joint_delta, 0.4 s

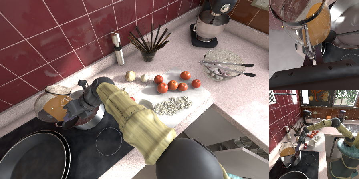R joints -23 44 -23 74 80 61 145, 703 277 1137, 30 77 -57, 19 -63 -75, 11. Torso joints 697. Camera 392 148 1602, 43 -29 -85, -64 -77 -6

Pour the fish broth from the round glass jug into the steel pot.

R503501512503521494486490
